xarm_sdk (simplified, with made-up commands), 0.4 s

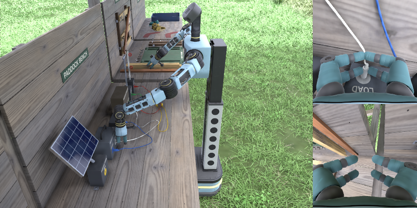R 420 -445 146, 61 -35 -71, 32 93 -18, 25, tips 19 -20 109, 19 21 109, -19 21 109, -19 -21 110. L 509 536 29, 2 0 -100, -18 98 0, 0, tips 19 4 107, 19 -6 107, -19 -10 106, -19 13 107. Base. Camera 212 1732 977, 6 -87 -49, -100 -5 -4
right.set_servo_cartesian([419.6, -445.0, 146.1, -165.5, 43.1, 170.7])
right.set_gripper_position(191)
right.move_thumb(18.6, -20.3, 109.2)
right.move_index(18.6, 21.0, 109.3)
right.move_middle(-18.6, 20.7, 109.2)
right.move_ring(-18.6, -21.2, 109.6)
left.set_servo_cartesian([508.8, 535.8, 28.9, -179.9, 1.0, -169.6])
left.set_gripper_position(0)
left.move_thumb(18.6, 3.9, 107.2)
left.move_index(18.6, -6.0, 106.9)
left.move_middle(-18.6, -9.9, 106.4)
left.move_ring(-18.6, 12.7, 107.1)
base.move(0.0, 0.0, 0.0)

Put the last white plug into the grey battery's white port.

right.set_servo_cartesian([420.3, -445.0, 145.7, -165.4, 43.0, 170.8])
right.move_thumb(18.7, -20.2, 109.1)
right.move_index(18.6, 21.5, 109.3)
right.move_middle(-18.6, 20.5, 109.2)
right.move_ring(-18.6, -21.9, 109.8)
left.set_servo_cartesian([516.8, 535.0, 29.3, -179.9, 0.9, -169.5])
left.move_thumb(18.6, -9.9, 93.6)
left.move_index(18.6, 14.7, 83.8)
left.move_middle(-18.6, 10.6, 85.2)
left.move_ring(-18.6, -9.1, 85.0)
base.move(0.1, 0.0, 0.0)
